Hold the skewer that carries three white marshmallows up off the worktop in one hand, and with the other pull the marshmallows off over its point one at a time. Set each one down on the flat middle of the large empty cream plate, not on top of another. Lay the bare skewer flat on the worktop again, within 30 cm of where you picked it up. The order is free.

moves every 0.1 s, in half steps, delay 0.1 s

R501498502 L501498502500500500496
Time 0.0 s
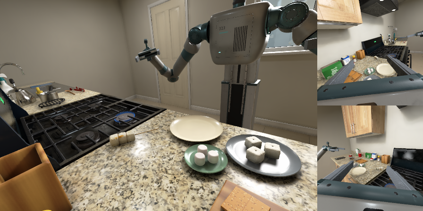C521 R485506480504507400402519497128e530558588 L596506336401511510510499599128e706552379

L488504508499498498500
L468512517499496496491
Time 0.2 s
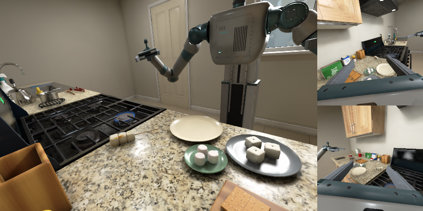C521 R485506480504507400402519497128e530558588 L596506336401511510510499599124e706552379

L437526531499492491500
L407536542498490487492
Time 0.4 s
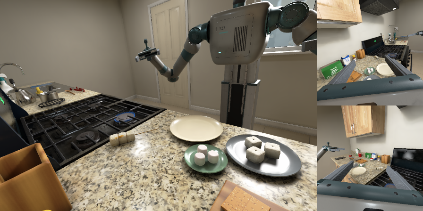C521 R485506480504507400402519497128e530558588 L593508337401513509509500600115e705552379

L389546550499488484500e457508483
L382548554500486483492e439514482
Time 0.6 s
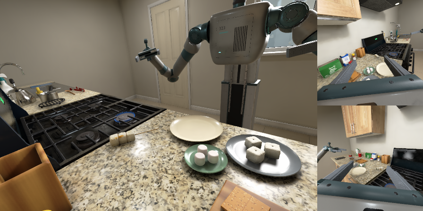C521 R485506480504507400402519497128e530558588 L585511340402517506506500600107e704553378

L380550556500484483500e420522482
L380548556500484483492e402526485
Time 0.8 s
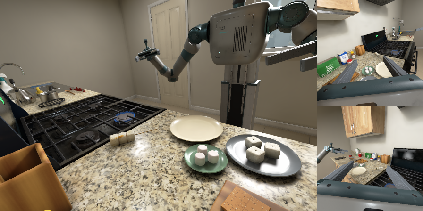C521 R485506480504507400402520497128e530558588 L575515345402522502502499600099e699553376

L380548556500486483500e386530489
L380548556500486483491e371532496
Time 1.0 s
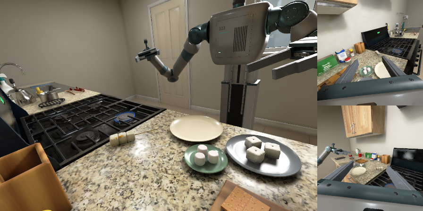C521 R485506480504507400402520497128e530558588 L564520349404527498497499600091e692556375

L380550556500486483500e362534508
L380550556500484483492
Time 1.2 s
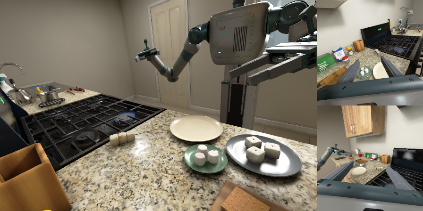C521 R485506480504507400402519497128e530558588 L554524354405532494493499600082e682558374

L380548556502484482500
L380548556502484482492
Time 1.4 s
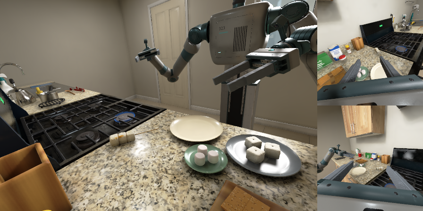C521 R485506480504507400402520497128e530558588 L544529358407536490489500599074e670561376

L382548554502486482500
L383550556502486482492
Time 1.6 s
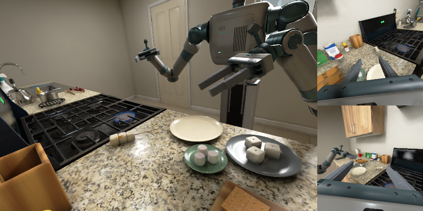C521 R485506480504507400402520497128e530558588 L533533363410542486484500599066e657564378

L385550555502486482500
L385550555503486483492
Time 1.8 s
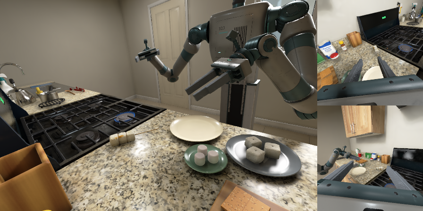C521 R485506480504507400402520497128e530558588 L523537367413546483480500598058e646565381

L386552547504486485500
L388558538504488485493
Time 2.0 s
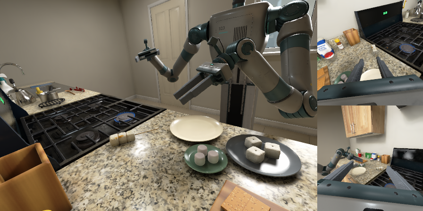C521 R485506480504507400402520497128e530558588 L513542372416551480476500597050e634565385

L393566525504490488500e420482528
L400572513502494492497e446466491
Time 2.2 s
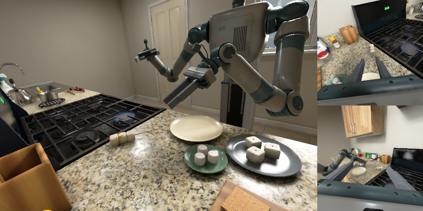C521 R485506480504507400402520497128e530558588 L503547375420555477473500596043e625564390

L417568499e468462471
L436560491502498499500e480468470
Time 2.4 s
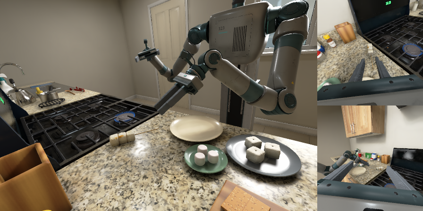C521 R485506480504507400402520497128e530558588 L494553376421557476471500596040e619562391

L460542488e488480482
Le496490491
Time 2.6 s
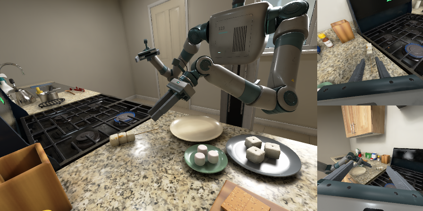C521 R485506480504507400402520497128e530558588 L488558376422557476470500596040e617559388

hold
hold
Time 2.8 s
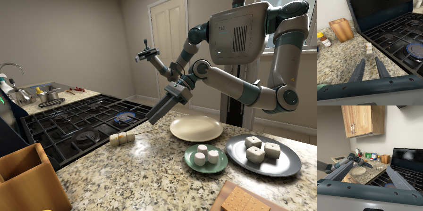C521 R485506480504507400402520497128e530558588 L487560375422558476470500595040e616558387

hold
hold
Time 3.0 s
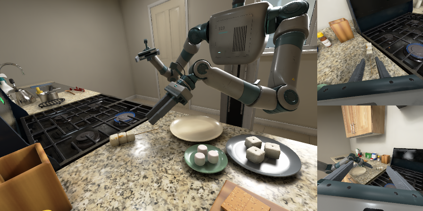C521 R485506480504507400402520497128e530558588 L487560375422557476470500596040e617558387

hold
L504496499
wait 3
L497510499500500500493
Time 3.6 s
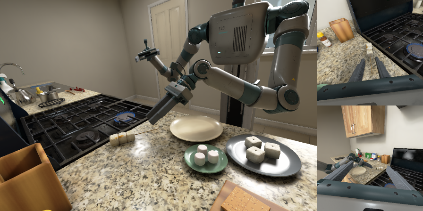C521 R485506480504507400402520497128e530558588 L487560375422557476470500596040e617558387

L491524497500500500485e499496496
L487538495e500492490
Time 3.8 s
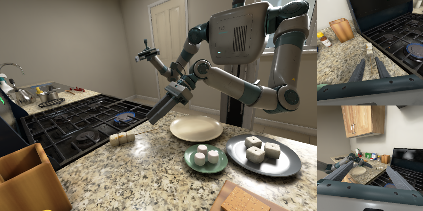C521 R485506480504507400402520497128e530558588 L487560375422557476470500596033e617558387

L485542493500500500493e501488484
L485540493e500488486
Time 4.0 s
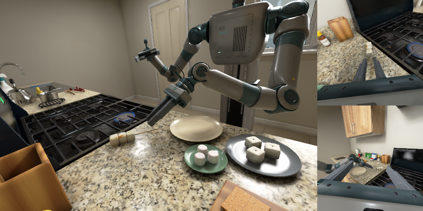C521 R485506480504507400402520497128e530558588 L486563374422558476470500596025e617557386

L487534495e498490487
L492522496e497492492
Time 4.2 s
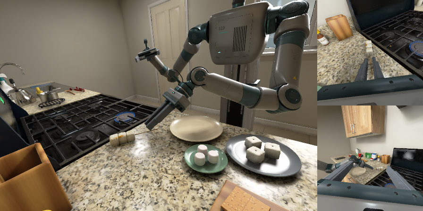C521 R485506480504507400402520497128e530558588 L484567374422558476470500596018e617557385

Le498496497
hold
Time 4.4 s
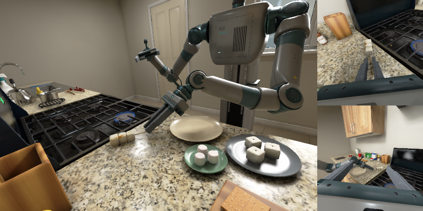C521 R485506480504507400402520497128e530558588 L483570373422558476471500596018e617556384

hold
L503498501500498500482
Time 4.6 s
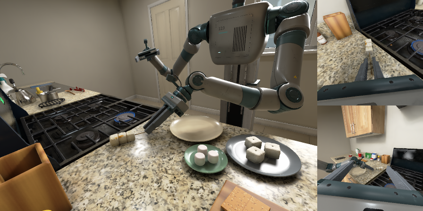C521 R485506480504507400402520497128e530558588 L483570373422558476471500596018e617556384

L503498501
hold
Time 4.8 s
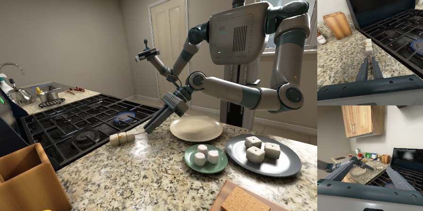C521 R485506480504507400402520497128e530558588 L483570373422558476470500595002e617556384

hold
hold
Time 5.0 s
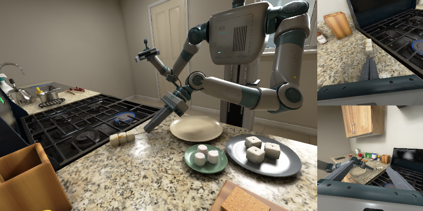C521 R485506480504507400402520497128e530558588 L483570373422558475470500595002e617556384

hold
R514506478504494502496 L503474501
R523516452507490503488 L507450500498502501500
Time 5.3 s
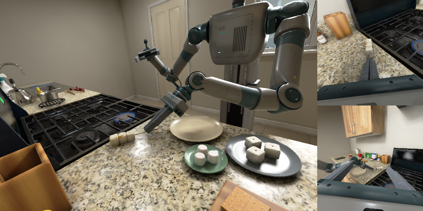C521 R485506480505507400402520497128e530558588 L483570373422558475470500595002e617556384

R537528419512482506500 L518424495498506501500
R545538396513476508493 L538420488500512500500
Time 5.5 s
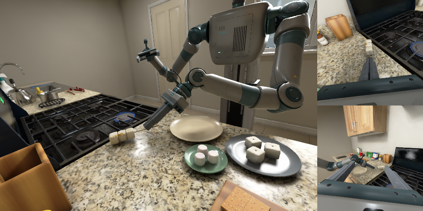C521 R487508476508509401402519494116e528558587 L483566373422557475470500595003e616555384

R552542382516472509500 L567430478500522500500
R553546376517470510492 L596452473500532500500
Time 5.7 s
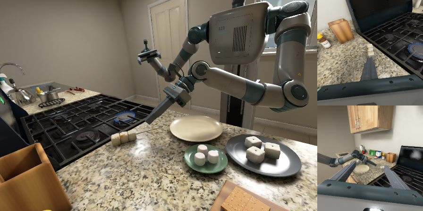C521 R490511466515513402402517487109e523556585 L486559372421557478473500596000e617553380

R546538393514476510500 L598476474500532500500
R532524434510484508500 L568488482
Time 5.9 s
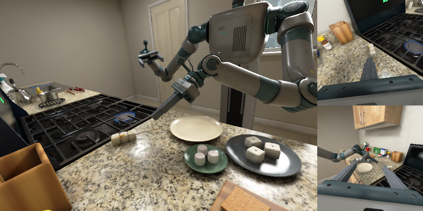C521 R495515456523518404403515479101e515554580 L494555370419557485482501598000e624550374

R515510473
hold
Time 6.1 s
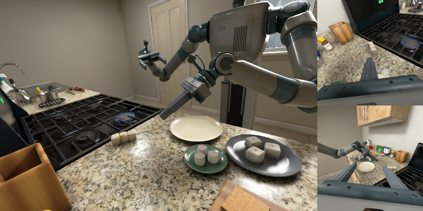C521 R497517450527521406404514476101e510552576 L500555368419557490488500599000e632549369

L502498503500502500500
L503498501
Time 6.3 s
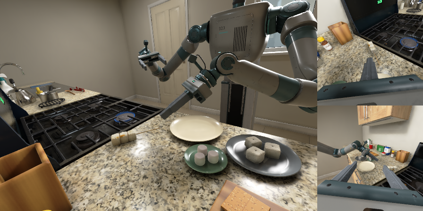C521 R497518450527522406404514475101e509552576 L500555369419557491489500599000e633549368

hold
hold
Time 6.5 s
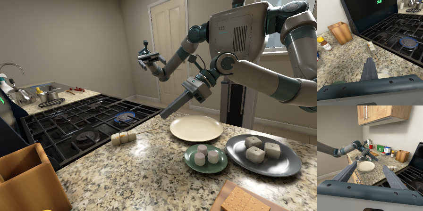C521 R497518450527522406404514475101e509552576 L500555368419557491489500599000e633549368

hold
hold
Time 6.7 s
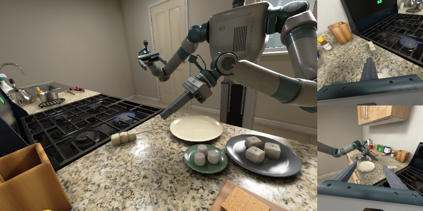C521 R497518450527522406404514475101e509552575 L500555368418557491489500599000e633549368

R503498501 L490498510500494500520
L475502517500486500539
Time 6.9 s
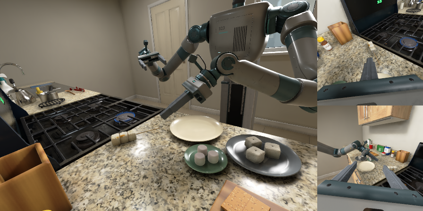C521 R497518450527522406404514475101e509552575 L500555368419557491489500599000e633549368

L457512529500478500500
L447522536500472500500
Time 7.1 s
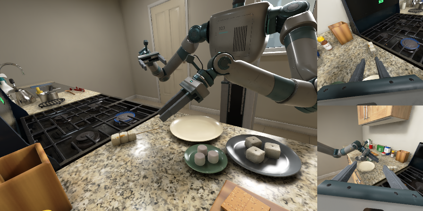C521 R497518450527522406404514475101e509552576 L497555370419557488485500599039e631549370

L452526536500474500500
L463526528500478500500
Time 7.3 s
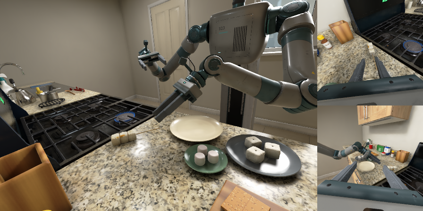C521 R497518450527522406404514475101e509552575 L493557373420558481477500597039e625552374

L481516515
hold
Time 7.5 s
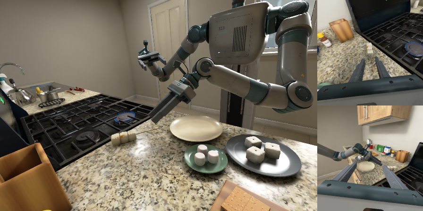C521 R497518450527522406404514475101e509552575 L489559375422558477472500596039e620554380

hold
hold
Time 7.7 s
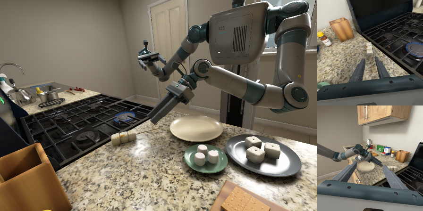C521 R497518450527522406404514475101e509552575 L489560376422558476470500595039e619555381

hold
hold
L496510498500500500494
